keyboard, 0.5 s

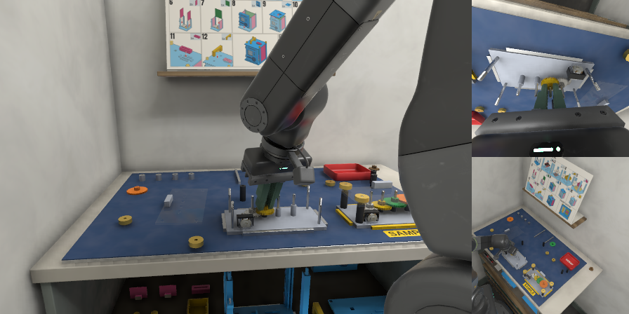R 56 228 528, -14 91 38, -94 0 -35, 10. Base. Camera 1074, 0 25 97, 100 0 0

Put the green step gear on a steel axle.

> r3 w1 z15
